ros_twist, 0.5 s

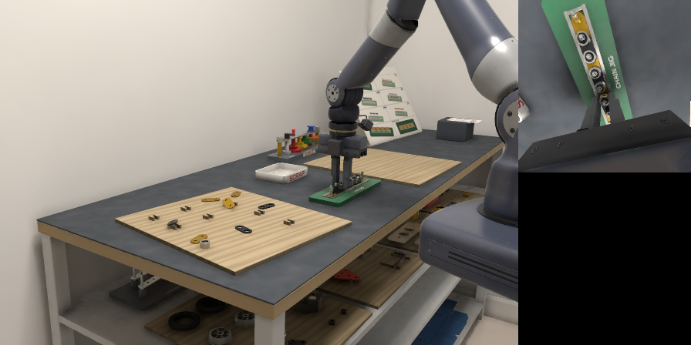R 523 0 35, 0 -1 -100, -95 -33 0, 17. Base. Camera -371 875 381, 79 -56 -25, -57 -82 1

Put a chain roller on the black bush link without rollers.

twist: {linear: {x: 0.000, y: 0.001, z: -0.005}, angular: {x: 0.00, y: 0.00, z: 0.00}}
gripper: {position: 0.032}
cmd_vel: {linear: {x: 0.000, y: 0.000}, angular: {z: 0.000}}
